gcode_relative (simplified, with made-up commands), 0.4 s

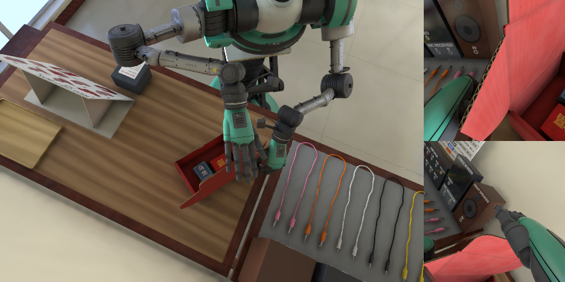R 526 -217 281, 29 -1 -96, 96 -4 29, 28, tips 55 104 74, 26 140 101, 4 153 102, -17 144 97, -40 123 85. L 538 -135 85, -1 -42 -91, -100 4 0, 0, tips 15 -44 123, 22 -51 126, 4 -50 125, -13 -51 121, -28 -52 109. Base. Camera 720 -365 975, -32 9 -94, 19 98 3

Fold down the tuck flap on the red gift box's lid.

T1 G91 G1 X3.0 Y-6.8 Z-44.2 A0.1 B1.7 C-2.5 S28.1
T2 G91 G1 X0.0 Y0.0 Z0.0 A0.0 B0.0 C0.0 S0.2
